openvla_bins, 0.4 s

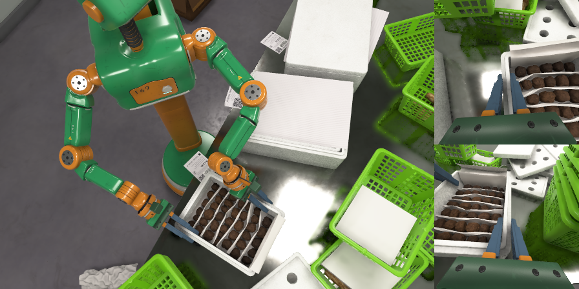R -75 272 922, 77 59 22, -53 80 -29, 16. L 149 185 936, 62 59 52, -53 80 -28, 15. Camera 1011, -10 -40 -91

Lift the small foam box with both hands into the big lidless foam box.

128 128 128 128 128 128 31 129 128 128 128 128 128 27
